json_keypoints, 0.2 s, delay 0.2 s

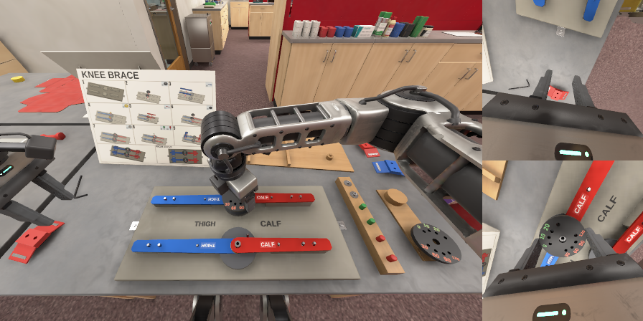R 341 9 64, 10 -11 -99, -77 -64 0, 84. L 260 350 151, 0 0 -100, -100 -1 0, 40. Base. Head 0 47. Camera 120 0 430, 68 0 -73, 0 -100 0
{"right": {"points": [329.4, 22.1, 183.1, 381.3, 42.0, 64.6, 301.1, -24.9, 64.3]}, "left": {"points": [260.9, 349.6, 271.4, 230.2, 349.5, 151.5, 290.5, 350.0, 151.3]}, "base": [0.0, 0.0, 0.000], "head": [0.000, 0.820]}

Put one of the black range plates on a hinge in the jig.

{"right": {"points": [341.6, 8.0, 181.9, 378.4, 37.5, 61.8, 305.9, -23.1, 61.9]}, "left": {"points": [260.9, 349.3, 271.2, 230.2, 349.2, 151.3, 290.5, 349.7, 151.1]}, "base": [-0.2, 0.0, 0.000]}
